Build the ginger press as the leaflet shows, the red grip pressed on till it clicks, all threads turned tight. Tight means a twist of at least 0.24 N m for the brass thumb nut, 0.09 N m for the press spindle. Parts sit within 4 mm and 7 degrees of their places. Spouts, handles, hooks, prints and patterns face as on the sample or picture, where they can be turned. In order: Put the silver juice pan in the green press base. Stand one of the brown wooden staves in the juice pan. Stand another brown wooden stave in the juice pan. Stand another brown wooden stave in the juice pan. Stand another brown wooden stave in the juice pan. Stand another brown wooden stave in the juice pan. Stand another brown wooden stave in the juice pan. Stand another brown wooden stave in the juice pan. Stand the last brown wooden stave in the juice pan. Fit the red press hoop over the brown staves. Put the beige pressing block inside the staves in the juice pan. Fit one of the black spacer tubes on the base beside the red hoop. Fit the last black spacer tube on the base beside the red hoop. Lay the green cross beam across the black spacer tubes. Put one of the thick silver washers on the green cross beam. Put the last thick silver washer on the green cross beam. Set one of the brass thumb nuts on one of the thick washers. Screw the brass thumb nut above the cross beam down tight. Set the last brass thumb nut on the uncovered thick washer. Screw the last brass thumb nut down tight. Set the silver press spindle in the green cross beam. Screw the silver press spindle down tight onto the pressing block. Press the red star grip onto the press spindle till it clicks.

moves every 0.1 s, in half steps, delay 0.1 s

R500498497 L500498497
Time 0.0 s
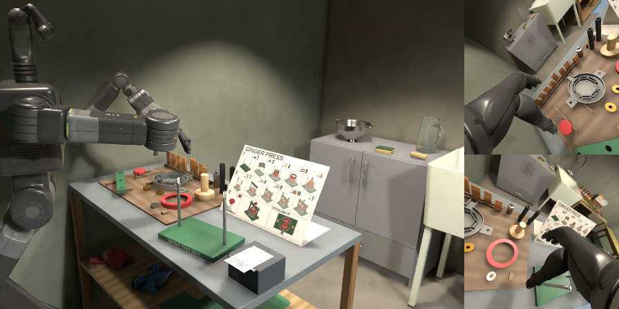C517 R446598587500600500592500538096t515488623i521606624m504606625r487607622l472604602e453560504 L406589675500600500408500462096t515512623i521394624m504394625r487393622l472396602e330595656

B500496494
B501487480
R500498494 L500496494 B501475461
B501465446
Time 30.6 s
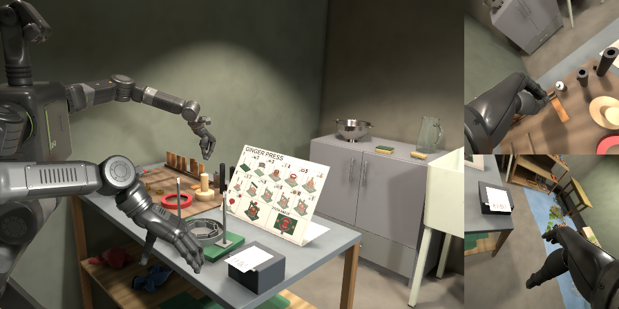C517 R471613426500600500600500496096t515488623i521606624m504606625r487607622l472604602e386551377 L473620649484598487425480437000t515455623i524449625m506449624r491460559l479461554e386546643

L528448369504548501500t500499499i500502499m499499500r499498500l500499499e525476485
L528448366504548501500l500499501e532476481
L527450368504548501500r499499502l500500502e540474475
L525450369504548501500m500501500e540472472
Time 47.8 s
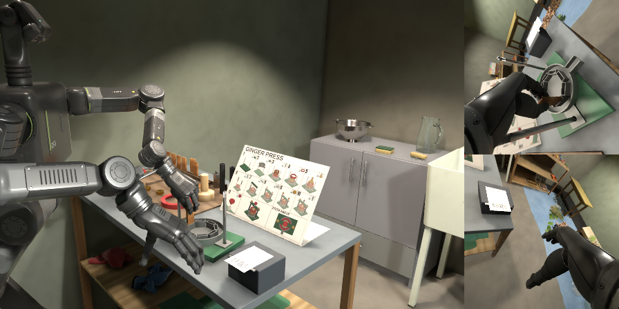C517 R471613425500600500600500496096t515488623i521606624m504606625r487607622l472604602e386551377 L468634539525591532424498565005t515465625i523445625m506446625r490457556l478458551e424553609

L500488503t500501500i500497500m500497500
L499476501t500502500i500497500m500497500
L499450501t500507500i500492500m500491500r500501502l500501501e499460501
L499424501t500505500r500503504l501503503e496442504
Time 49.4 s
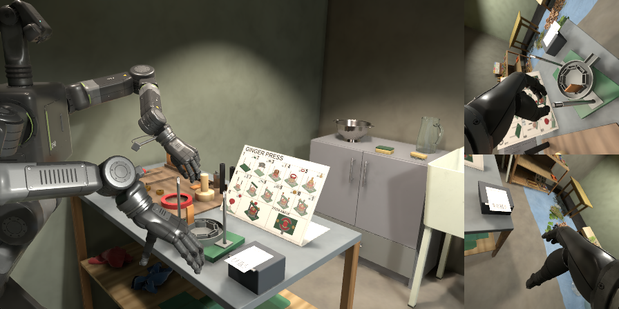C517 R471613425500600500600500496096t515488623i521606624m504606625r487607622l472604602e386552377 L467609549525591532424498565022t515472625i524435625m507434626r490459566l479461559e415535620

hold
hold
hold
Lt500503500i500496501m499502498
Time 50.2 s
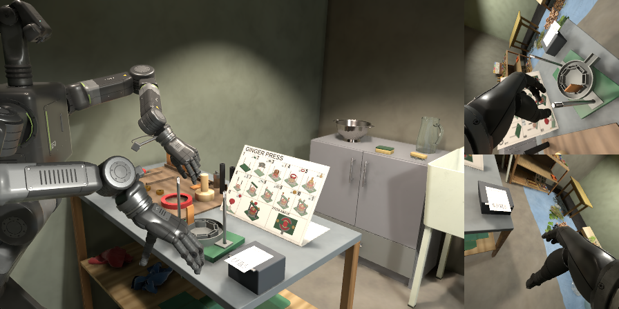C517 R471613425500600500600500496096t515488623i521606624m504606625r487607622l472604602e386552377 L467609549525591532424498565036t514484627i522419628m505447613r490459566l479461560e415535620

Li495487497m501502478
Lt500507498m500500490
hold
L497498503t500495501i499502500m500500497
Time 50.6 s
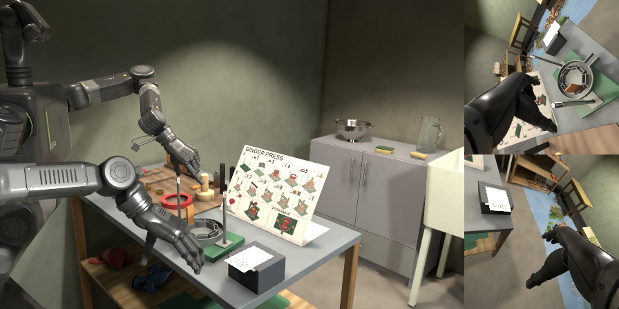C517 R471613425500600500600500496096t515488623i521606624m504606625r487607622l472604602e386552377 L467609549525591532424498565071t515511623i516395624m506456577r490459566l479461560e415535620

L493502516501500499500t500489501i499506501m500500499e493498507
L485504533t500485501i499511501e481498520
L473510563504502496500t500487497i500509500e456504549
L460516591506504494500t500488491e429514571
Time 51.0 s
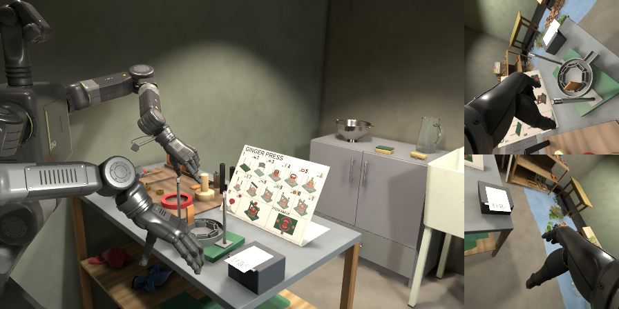C517 R471613425500600500600500496096t515488623i521606624m504606625r487607622l472604602e386551377 L466610551526591533424498565057t515502624i515404627m506456574r490459566l479461560e413535622

L450520616507504493500t500487483i500507491e403524584
L448520621508504491500i500510485e383532587
L449522623508504491500t500496492i501511483e365548584
L452524623508504491500t500496497i501508489e350560573
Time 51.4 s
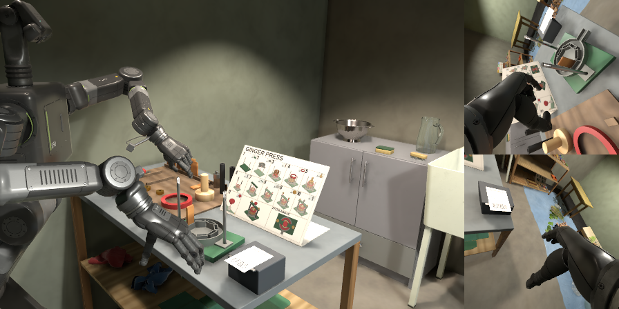C517 R471613426500600500600500496096t515488623i521606624m504606625r487607622l472604602e386552377 L458614571531588536426499567034t516486610i515417619m506456574r490459566l479461560e396539637

L464532621507504493500i501503495e357550554
Re500502500 L480544619507504493500t500500501i500499500e378544532
L504552617507504493500t501495499i501504499m500500499r500500499l500500499
L521562617507502493500t500499499i500501500m500500499r500501500l501500500
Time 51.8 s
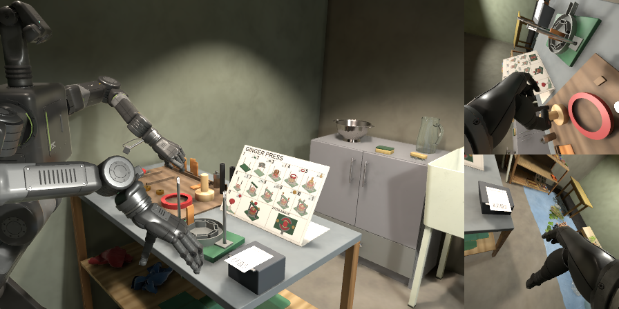C517 R471613425500600500600500496096t515488623i521606624m504606625r487607622l472604602e386552377 L450620595537584539428499569028t516482607i516423608m506456574r490459566l479461560e368549648

L531568612507502493500t501494498i501506498m500500498r500500498l500500499
L532570614506504494500t500501499i500499500m500500501r500501500l501500500
L532568614506504494500t500501500i500499500m500500501
L532568614507504493500r500500501l500500501
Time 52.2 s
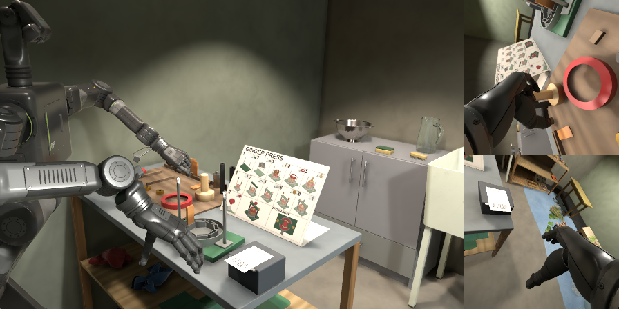C517 R471613425500600500600500496096t515488623i521606624m504606625r487607622l472604602e386552377 L455633618542580542429500571022t516479606i517427607m506456573r490460565l479461559e361553649

L531564604507502493500
L528558596506502494500
L523548580504502496500
L515534559503502497500
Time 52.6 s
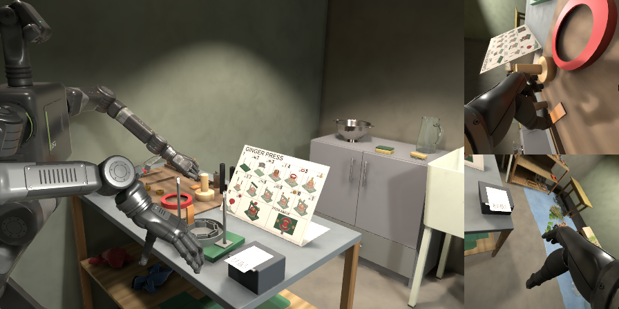C517 R471613426500600500600500496096t515488623i521606624m504606625r487607622l472604602e386552377 L461646640546577545431500572025t516481607i517425607m506456574r490460566l478461560e364559649

L508520535
hold
L501500501501500499500
hold
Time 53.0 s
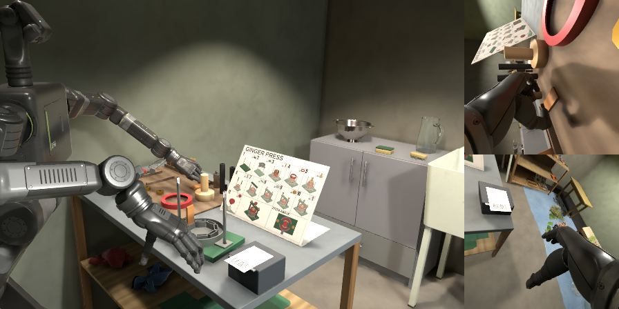C517 R471613426500600500600500496096t515488623i521606624m504606625r487607622l472604602e386552377 L463651648547576545432500573025t516481607i517425607m506456574r490460566l478461560e364565648

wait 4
L501498499
hold
hold
hold
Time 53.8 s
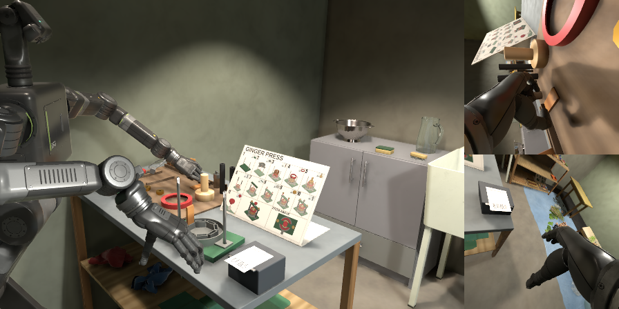C517 R471613426500600500600500496096t515488623i521606624m504606625r487607622l472604602e386552377 L463651648548575545432500573025t516481607i517425607m506456574r490460566l478461560e364565648

L500508500
L500518500
L499530499
L500534500
L500530500
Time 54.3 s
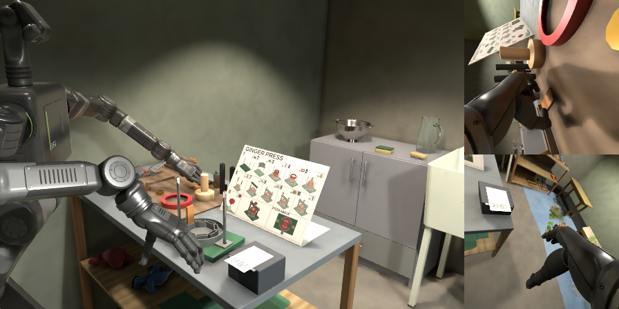C517 R471613426500600500600500496096t515488623i521606624m504606625r487607622l472604602e386552377 L463654648548575545432500573025t516481607i517425607m506456574r490460566l478461560e364568647

L499518501
L499508499
L499504499
L500504500499502501500
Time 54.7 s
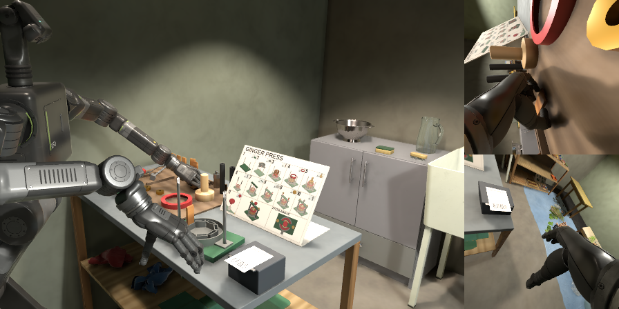C517 R471613425500600500600500496096t515488623i521606624m504606625r487607622l472604602e386552377 L463658648548575545431500573025t516481606i516425607m506456574r490460566l478461560e364573646

hold
Lt501500500
L499504499500500500500i500500501
hold
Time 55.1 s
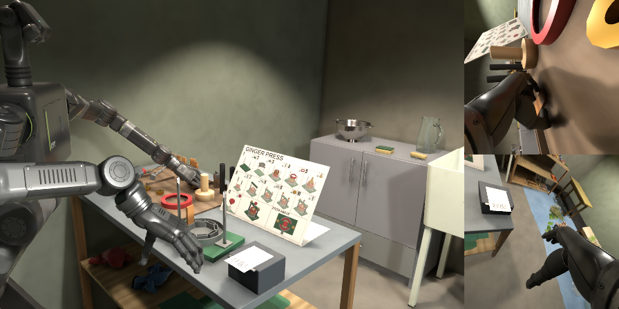C517 R471613425500600500600500496096t515488623i521606624m504606625r487607622l472604602e386552377 L463658648548576544432500573025t516481606i516425607m506456574r490460566l478461560e365573646

hold
Li500500501
Lt501496500i500505500
hold
Li501505500
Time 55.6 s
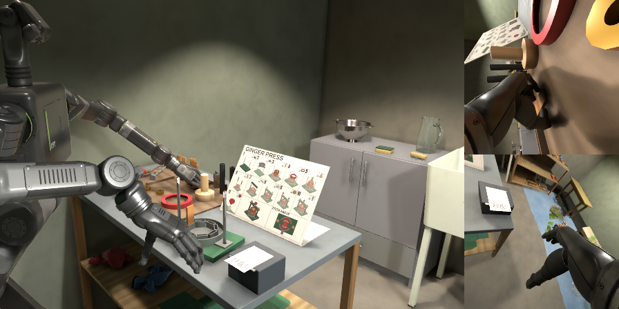C517 R471613425500600500600500496096t515488623i521606624m504606625r487607622l472604602e386552377 L463658648548575544432501573023t516479606i516426608m506456574r490460566l478461560e364573646

L499504501i501505500
Li501505500
Lt501498500i501505500
Lt501497500i501505500
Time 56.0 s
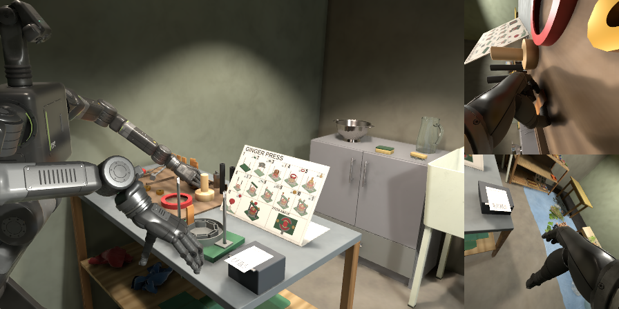C517 R471613425500600500600500496096t515488623i521606624m504606625r487607622l472604602e386552377 L464658648548575544432501573019t516477606i517430607m506456574r490460566l478461560e364573646

Lt501496500
Lt500499500i500500501
Li500502499m500500499r500500499l501500499
Lt501497499i501505498m500500497r500500497l501500497
Lt501494498i501507497
Lm500500497r500500497
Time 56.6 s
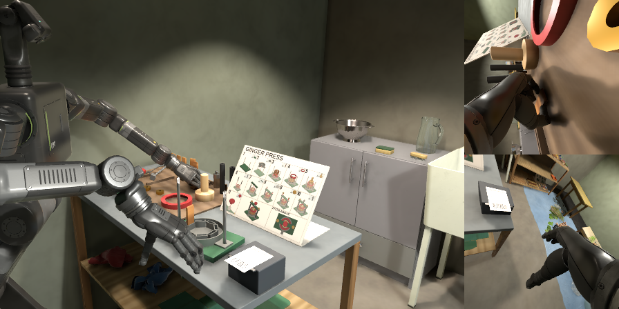C517 R471613425500600500600500496096t515488623i521606624m504606625r487607622l472604602e386552377 L464658648548575544432501573015t517475606i517433607m506456573r490460565l479461559e364573646

L499500501t501494498i501507498m500500497r500500497l501500497
L499496501m500500497
L499488501m500500497r500500497
L501482501t500497499i501506499m500500497r500500497l500500498
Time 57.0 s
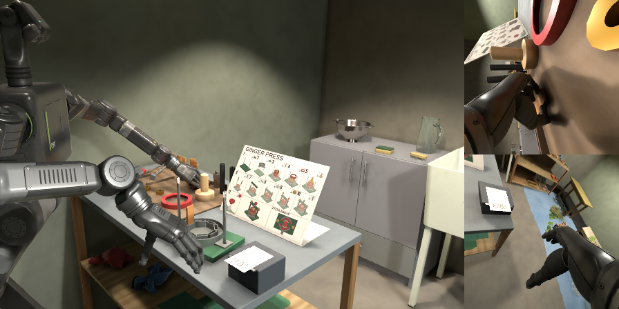C517 R471613425500600500600500496096t515488623i521606624m504606625r487607622l472604602e386552377 L463658648548576544432500573014t517474606i517433607m506456569r490460561l479461555e364572646

L503474500t500499499i501504499m500500497
L504472496500498503500m500500497r500499498l500499499
L503468497502494507500m500499499
L503466497503492508500r499498500l500499500
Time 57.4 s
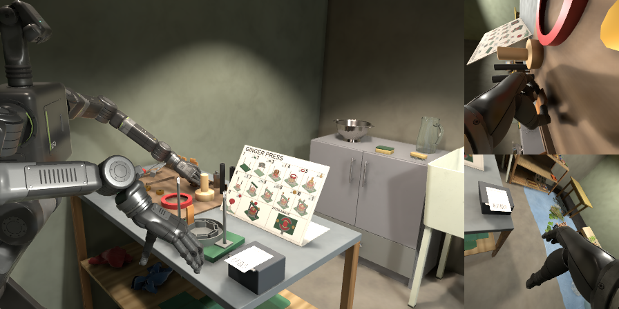C517 R471613426500600500600500496096t515488623i521606624m504606625r487607622l472604602e386552377 L463654648547576545432500573015t517474606i518433608m506456566r490460559l479461553e365568647

L500466500502492510500
L500466500502492510500
L503462500503490511500t499498499l500499500
L501460501503488511500e530438495
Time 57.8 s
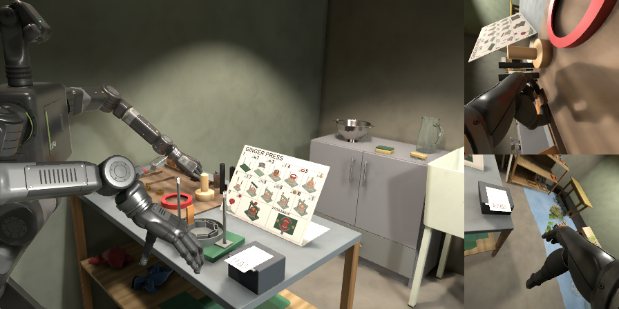C517 R471613425500600500600500496096t515488623i521606624m504606625r487607622l472604602e386552377 L464647648540578548428495569015t517474606i518433608m506455566r490458559l479460553e370556648

Re501494501 L503460503503488511500e518452495
L501466501503490511500t500498499e503474497
L499478499502494510500e494488500
hold
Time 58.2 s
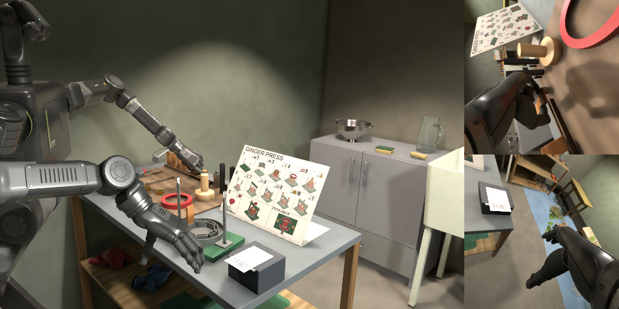C517 R471613426500600500600500496096t515488623i521606624m504606625r487607622l472604602e386551377 L464640648531579553424488563015t517474606i518433608m506455566r490458559l478459553e374546647

L499494499
hold
hold
L504490484496498504500
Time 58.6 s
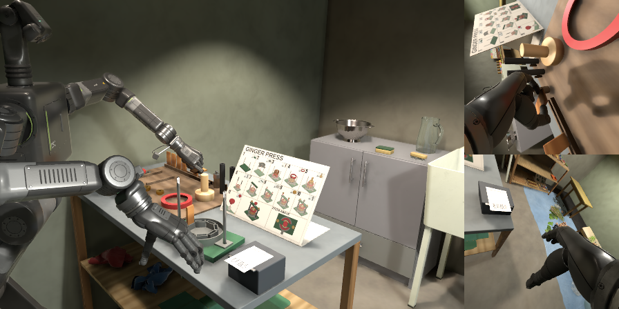C517 R471613426500600500600500496096t515488623i521606624m504606625r487607622l472604602e386552377 L463639648528580553423486563015t517474606i518433608m506455566r490458559l478459553e373546647

L511476466489498509500
L517458442481496515500
L517452427476496519500e518480493
L521442412472494523500e517492494
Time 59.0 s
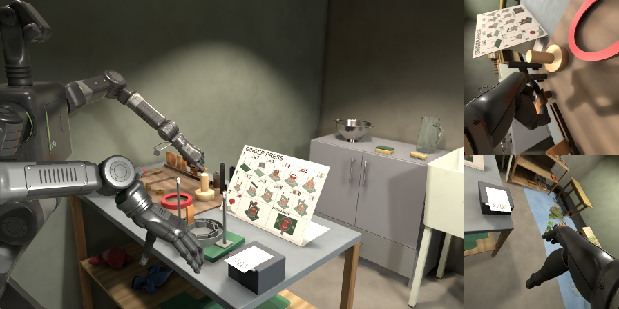C517 R471613426500600500600500496096t515488623i521606624m504606625r487607622l472604602e386552377 L465635642523585548423486562015t517474606i518433608m506455566r490458559l478459553e376542646

L525434399467494526500e522508494
L527426388464494529500e535512489
L529424383461494529500e546506483
L529426383461492532500
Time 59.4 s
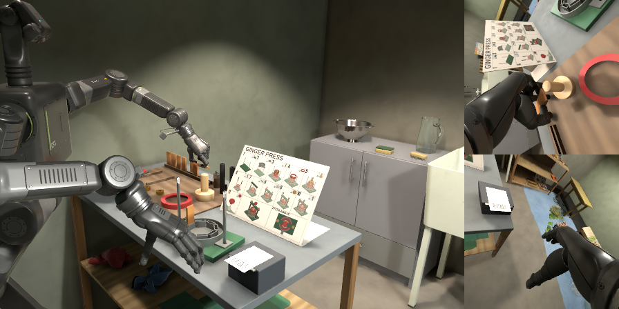C517 R471613425500600500600500496096t515488623i521606624m504606625r487607622l472604602e386552377 L469623622506595529423486562015t517474606i518433608m506455566r490458559l478459553e381542645

L530430385461492532500
L530446385462492531500
L530474382460492531500
L530504379458492532500e578522450
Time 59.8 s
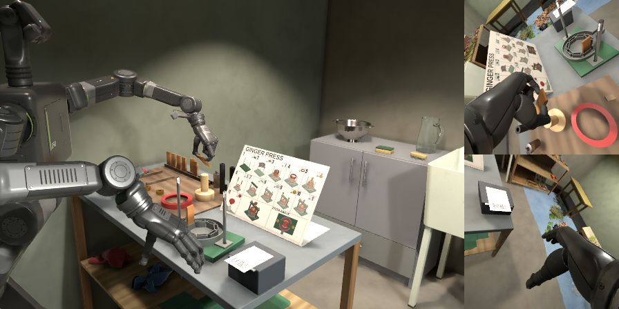C517 R471613425500600500600500496096t515488623i521606624m504606625r487607622l472604602e386552377 L474610598485599503423486562015t517474606i518433608m506455566r490458559l478459553e394540639

L530528376458492532500e579540443
L530538376458492532500e576552437
L528548375458492532500e571570432
L528544378460492531500t500497498i500505498m500500499r500500499l501500499e562582426
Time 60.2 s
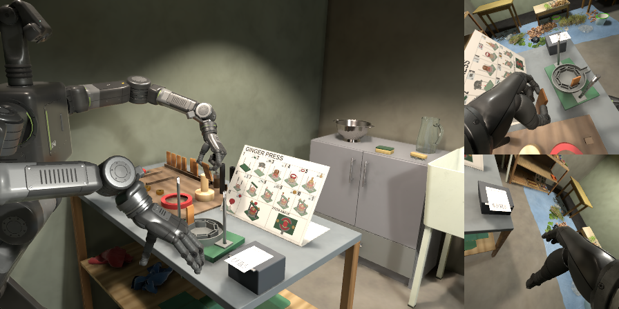C517 R471613425500600500600500496096t515488623i521606624m504606625r487607622l472604602e386552377 L480613572464590475423486562015t517474606i518433608m506455566r490458559l478459553e410548627

L527550376460492531500t500496498r500499498e555602417
L525552393464492526500t500495498i501506498m500500498l500500498e539606416
L517562419472492520500i501507498r500499498e525596422
L507558452483494512500l500499499e513574440
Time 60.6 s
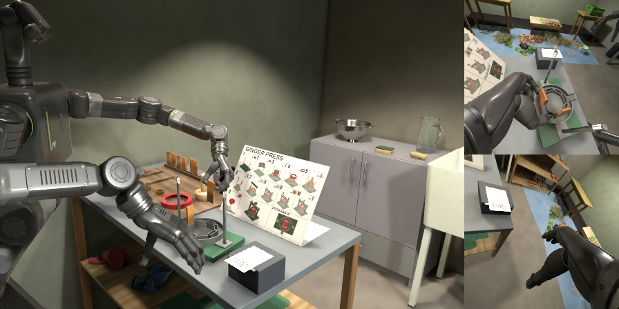C517 R471613425500600500600500496096t515488623i521606624m504606625r487607622l472604602e386552377 L485622547449570451423487562015t517474606i517433608m506455564r490458557l478459552e421566611

L501548479492498506500t500498499i501504499e505546460
L500528497
L500512503m500500501r500500501l501501501
hold
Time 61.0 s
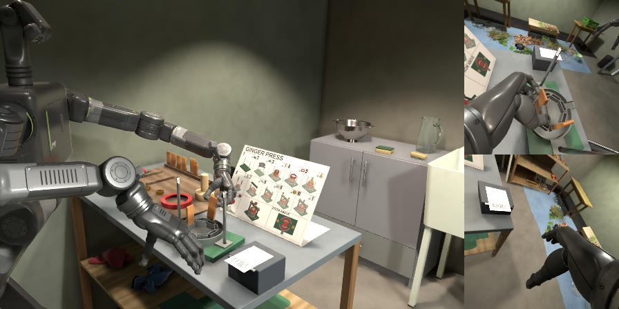C517 R471613425500600500600500496096t515488623i521606624m504606625r487607622l472604602e386552377 L486632540446563444422487561015t517474607i518433608m506455564r490457556l478458551e423577602

Lm500500502r500501502l501501502
hold
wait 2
L497496503
L496496504
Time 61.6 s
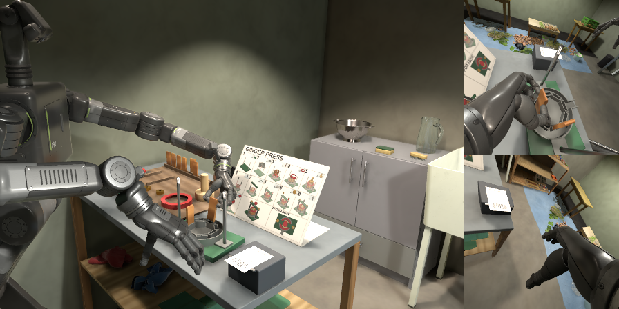C517 R471613425500600500600500496096t515488623i521606624m504606625r487607622l472604602e386552377 L487632540446563444422487561015t517474607i518433608m506455566r490458558l479459553e423577602

hold
hold
hold
L499504501500498500500
L497510503499496501500
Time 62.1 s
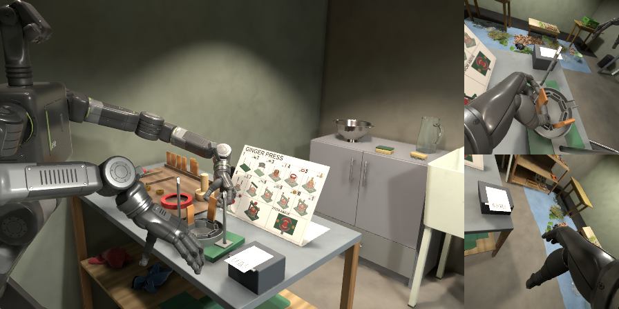C517 R471613425500600500600500496096t515488623i521606624m504606625r487607622l472604602e386552377 L486632541446563444422487561015t517474607i518433608m506455566r490458558l479459553e423577602

L497510503
L499506501
L500502500
L500500500
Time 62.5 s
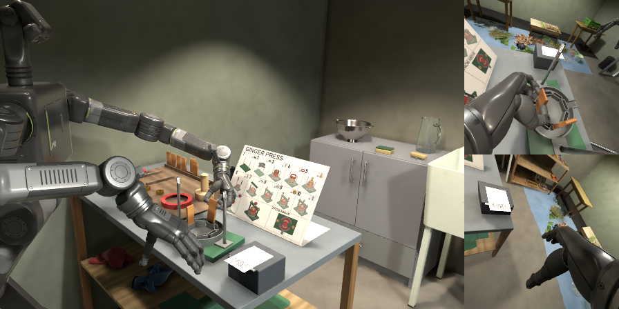C517 R471613425500600500600500496096t515488623i521606624m504606625r487607622l472604602e386552377 L486634541447562443421487560015t517474607i518433608m506455566r490458558l479459553e423578602

L500498500
L500498500500500497500
L499500501498500496500
L494502503497500492500
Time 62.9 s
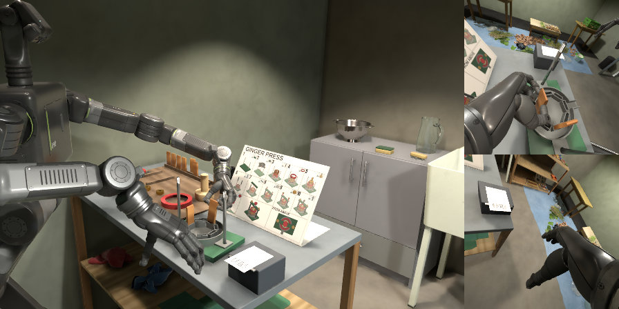C517 R471613425500600500600500496096t515488623i521606624m504606625r487607622l472604602e386552377 L487634540447563443421487560015t517474607i518433608m506455566r490458558l479459553e423578601

L490506504494500489500
L489508506493500485500
L489510506493500485500
L489512506494500486500
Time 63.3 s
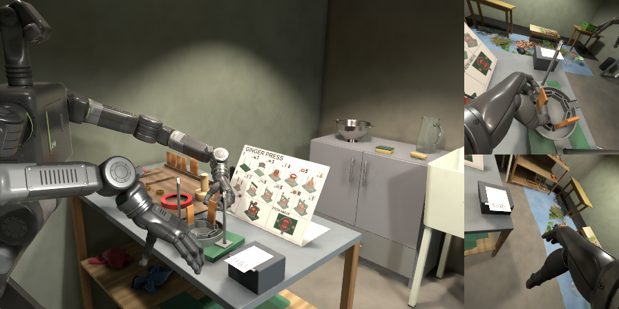C517 R471613425500600500600500496096t515488623i521606624m504606625r487607622l472604602e386552377 L486636541452565441420496560015t517474607i518433608m506455566r490458558l479459553e419581605

L493514504
L494514503
L499508501
L499502501
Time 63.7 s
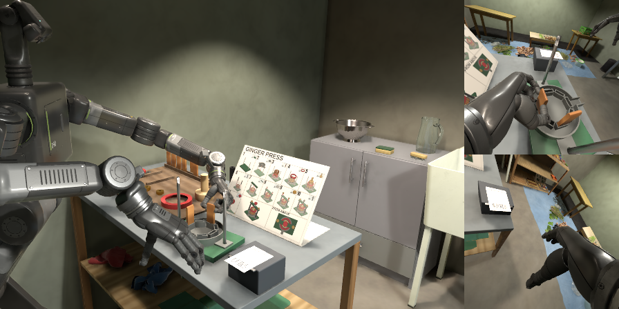C517 R471613425500600500600500496096t515488623i521606624m504606625r487607622l472604602e386552377 L485639541455566439420501560015t517474607i518433608m506455566r490458559l479459553e418583606

hold
hold
Lt500499499i500502499
Lt501500500i500501500
L499496501t500501500i500499500
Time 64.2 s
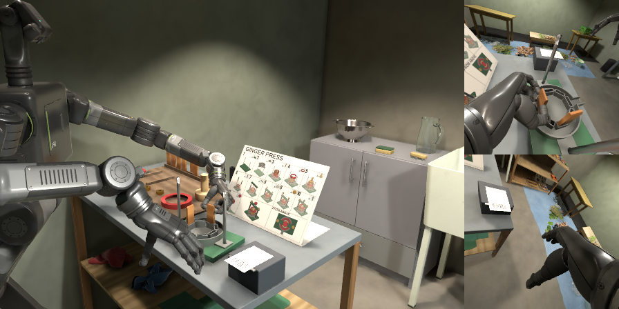C517 R471613425500600500600500496096t515488623i521606624m504606625r487607622l472604602e386552377 L485639541455566439420501560015t517474606i518433608m506455566r490458559l479459553e418584605

Lt500502500i500498500
Lt499503500i500498500
Lt499503500i500497500
L496486502t499506500i499493500m500501503r500500502l500500502
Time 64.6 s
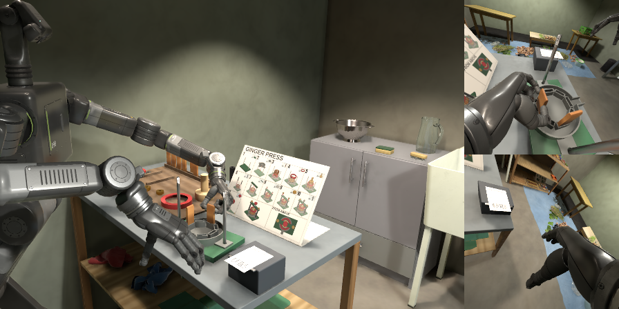C517 R471613425500600500600500496096t515488623i521606624m504606625r487607622l472604602e386552377 L485639541455566439420501560019t517477607i518431608m506455566r490458559l479459553e418584606

L496470502m500501505
L499440501i499496499m500500506
L500420503m500500505r500500502l500500502
L499422507m500500504
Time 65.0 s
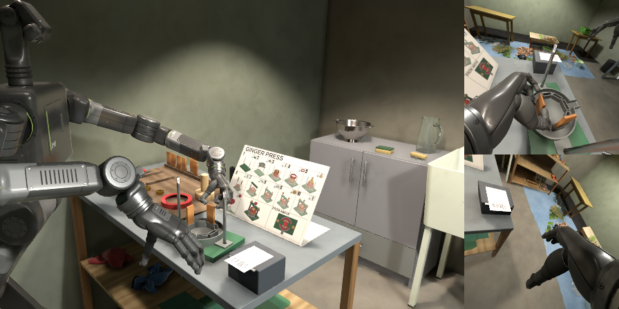C517 R471613425500600500600500496096t515488623i521606624m504606625r487607622l472604602e386552377 L485632541455566439420501560027t516482607i517424608m506456571r490458560l478459555e418581608

L496444513r500500502
L495480517r500500502l500500502
L493504516r500500502
L496512510r500500502
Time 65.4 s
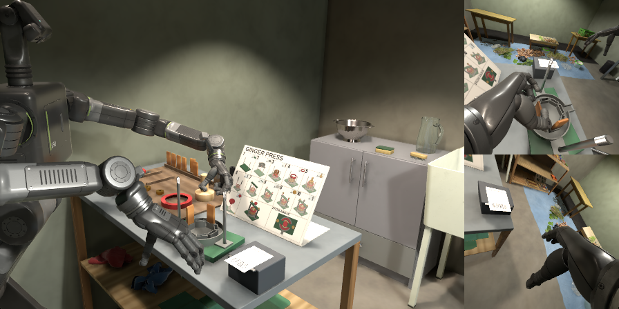C517 R471613425500600500600500496096t515488623i521606624m504606625r487607622l472604602e386552377 L484623543455566439420501560027t516482607i517424607m506456574r490458563l478459557e417576613

hold
L499500501r500501501l500501501
Lr500501501
Ll501501501
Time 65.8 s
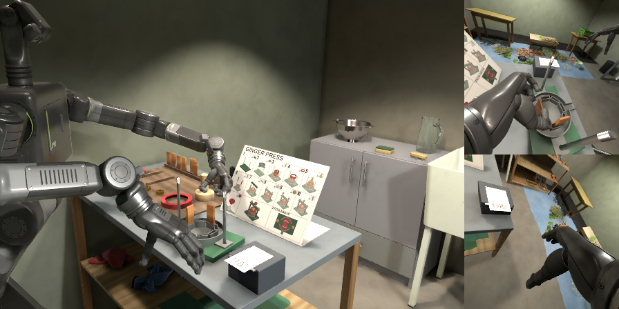C517 R471613425500600500600500496096t515488623i521606624m504606625r487607622l472604602e386552377 L484625544455566439420501560027t516482607i517424607m506456574r490459565l478460558e416577613

Lr500501501
hold
hold
Li500500501
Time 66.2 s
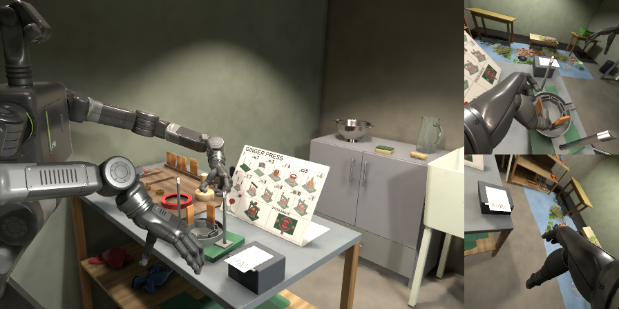C517 R471613425500600500600500496096t515488623i521606624m504606625r487607622l472604602e386552377 L484625544455566439420501560027t516482607i517424607m506456574r490460566l479461559e416577613

Lt501503506i500495508m500500508
Lt502512514i502484516m499494527
Lt502522516i505475515m499469546
Lt498525511i506477508m500446542
